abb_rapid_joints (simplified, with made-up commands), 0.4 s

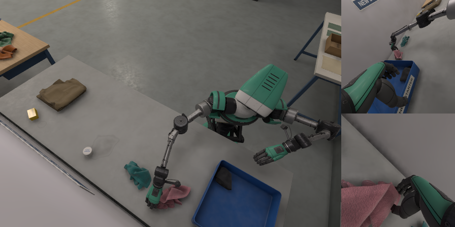R joints 106 54 -83 44 81 -56 7, 717 -536 25, 2 0 -100, 96 -26 2, 37, tips 15 21 124, 21 73 125, 4 73 125, -13 73 122, -27 76 109. L joints 134 53 -86 114 119 -59 -5, 462 33 223, 6 -17 -98, -35 92 -18, 68, tips 15 -5 124, 21 -88 125, 4 -88 125, -13 -88 121, -27 -89 109. Torso joints 121. Base. Camera 877 -496 1161, -57 -1 -82, -9 99 5
T_ROB_R: MoveAbsJ [105.9,53.7,-82.9,44.1,81.5,-55.7,6.8], v10, fine, tool0;
T_ROB_R: g_MoveTo 37.3;
T_ROB_R: Set_thumb [15.0,20.8,124.1];
T_ROB_R: Set_index [20.9,73.3,125.2];
T_ROB_R: Set_middle [3.9,73.0,125.0];
T_ROB_R: Set_ring [-12.8,73.3,121.9];
T_ROB_R: Set_little [-27.3,75.6,109.4];
T_ROB_L: MoveAbsJ [134.0,53.4,-85.7,114.0,119.2,-59.1,-4.6], v10, fine, tool0;
T_ROB_L: g_MoveTo 67.6;
T_ROB_L: Set_thumb [14.5,-5.4,124.4];
T_ROB_L: Set_index [21.3,-87.6,125.4];
T_ROB_L: Set_middle [3.8,-88.2,125.2];
T_ROB_L: Set_ring [-12.7,-88.2,121.4];
T_ROB_L: Set_little [-26.9,-89.0,109.2];
Set_torso [120.9];
Set_base [0.0,0.0,0.0];

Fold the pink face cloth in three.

T_ROB_R: MoveAbsJ [106.1,53.3,-84.3,43.4,82.6,-55.0,6.5], v20, fine, tool0;
T_ROB_R: g_MoveTo 37.5;
T_ROB_R: Set_thumb [15.2,20.6,124.1];
T_ROB_R: Set_index [20.3,73.7,125.1];
T_ROB_R: Set_middle [3.8,72.8,125.0];
T_ROB_R: Set_ring [-12.8,73.1,121.9];
T_ROB_R: Set_little [-27.4,76.2,109.4];
T_ROB_L: MoveAbsJ [134.0,53.3,-85.7,113.9,119.2,-59.1,-4.6], v10, fine, tool0;
T_ROB_L: g_MoveTo 67.5;
T_ROB_L: Set_thumb [14.6,-5.1,124.3];
T_ROB_L: Set_index [21.3,-87.2,125.4];
T_ROB_L: Set_middle [3.9,-88.0,125.2];
T_ROB_L: Set_ring [-12.7,-87.9,121.4];
T_ROB_L: Set_little [-27.2,-90.7,109.1];
Set_base [0.1,0.0,0.0];
